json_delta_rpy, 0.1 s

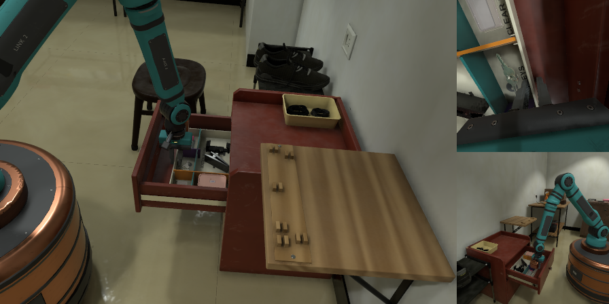R 540 379 318, 0 0 -100, -100 0 0, 17. Base. Camera 691 -646 1209, 3 78 -63, 100 3 8

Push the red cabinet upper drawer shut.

{"arm": {"position": {"x": 0.1, "y": 0.1, "z": 8.8}}}
